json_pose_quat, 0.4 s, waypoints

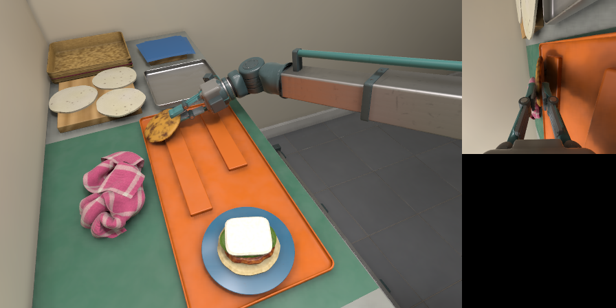R 776 553 49, 8 94 -33, -3 -33 -94, 11. Camera 169 643 498, 66 -26 -71, -38 -92 -2
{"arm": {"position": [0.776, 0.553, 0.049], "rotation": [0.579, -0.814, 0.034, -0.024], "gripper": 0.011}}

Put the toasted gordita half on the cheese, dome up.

{"arm": {"position": [0.775, 0.546, 0.105], "rotation": [0.629, -0.776, 0.032, -0.028], "gripper": 0.010}}
